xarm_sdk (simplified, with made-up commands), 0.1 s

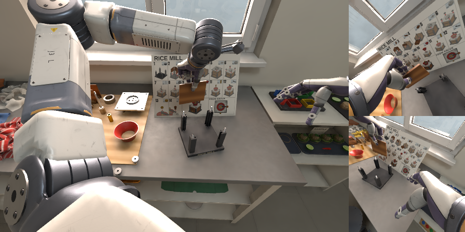R 640 20 220, -39 19 -90, 45 89 0, 96, tips 15 -12 123, 21 106 124, 4 106 125, -13 107 122, -28 104 102. L 515 334 228, 0 1 -100, -57 -82 -1, 1, tips 15 -39 123, 23 -56 124, 6 -55 125, -10 -43 56, -22 -42 50. Base. Camera 111 55 540, 53 49 -69, 68 -74 0
right.set_servo_cartesian([640.0, 20.2, 219.8, 180.0, -25.7, 153.4])
right.set_gripper_position(850)
right.move_thumb(15.0, -12.1, 123.1)
right.move_index(21.1, 105.7, 124.2)
right.move_middle(4.0, 106.4, 125.3)
right.move_ring(-12.5, 106.7, 121.6)
right.move_little(-28.1, 104.4, 102.2)
left.set_servo_cartesian([515.2, 333.8, 227.8, -179.7, 0.4, -34.9])
left.set_gripper_position(8)
left.move_thumb(15.4, -39.4, 123.3)
left.move_index(22.9, -55.9, 124.3)
left.move_middle(5.8, -54.7, 124.6)
left.move_ring(-9.9, -42.8, 56.0)
left.move_little(-22.0, -41.9, 50.5)
base.move(0.0, 0.0, 0.0)

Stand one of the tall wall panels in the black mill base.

right.set_servo_cartesian([639.9, 20.4, 220.0, 179.9, -25.7, 153.4])
right.move_thumb(14.9, -12.0, 123.1)
right.move_index(21.1, 105.6, 124.3)
right.move_ring(-12.6, 106.7, 121.6)
right.move_little(-28.2, 104.3, 102.2)
left.set_servo_cartesian([524.5, 302.8, 202.8, -180.2, 0.1, -34.1])
left.set_gripper_position(0)
left.move_thumb(16.5, -55.5, 117.0)
left.move_index(21.4, -48.0, 121.1)
left.move_middle(5.0, -45.9, 120.2)
left.move_ring(-10.0, -43.0, 56.0)
left.move_little(-21.6, -41.9, 50.4)
base.move(0.1, -0.1, 0.0)
